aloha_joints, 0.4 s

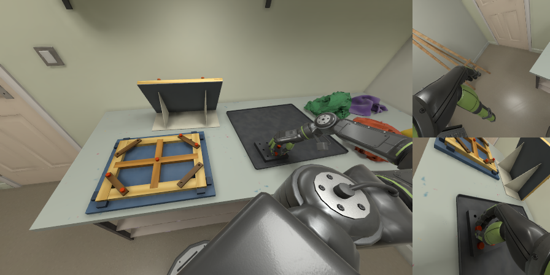R joints 91 126 -109 99 122 -56 -71, 194 -563 41, -1 0 -100, 87 49 -1, 8, tips 15 36 124, 24 60 125, 6 59 125, -10 40 62, -21 39 56. L joints 34 114 10 112 99 -100 52, 296 448 422, 0 0 -100, -82 -57 0, 96, tips 15 12 123, 21 -106 124, 4 -106 125, -13 -107 122, -28 -104 102. Torso joints 377. Base. Head -38 45. Camera 82 -51 548, 56 -44 -71, -62 -78 0
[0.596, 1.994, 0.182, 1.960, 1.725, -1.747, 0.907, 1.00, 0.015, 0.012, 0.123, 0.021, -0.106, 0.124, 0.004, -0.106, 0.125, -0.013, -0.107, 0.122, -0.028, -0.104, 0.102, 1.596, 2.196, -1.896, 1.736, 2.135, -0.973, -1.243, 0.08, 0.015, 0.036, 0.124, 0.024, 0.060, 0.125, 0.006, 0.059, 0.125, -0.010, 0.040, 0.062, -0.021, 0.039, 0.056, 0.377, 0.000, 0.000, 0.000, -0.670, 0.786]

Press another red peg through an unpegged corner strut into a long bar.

[0.595, 1.995, 0.182, 1.960, 1.725, -1.746, 0.907, 1.00, 0.015, 0.012, 0.123, 0.021, -0.106, 0.124, 0.004, -0.106, 0.125, -0.013, -0.107, 0.122, -0.028, -0.104, 0.102, 1.527, 2.193, -1.746, 1.847, 2.104, -0.983, -1.077, 0.00, 0.016, 0.049, 0.120, 0.023, 0.052, 0.123, 0.006, 0.051, 0.122, -0.010, 0.041, 0.058, -0.021, 0.040, 0.053, 0.377, 0.000, 0.000, 0.000, -0.669, 0.786]
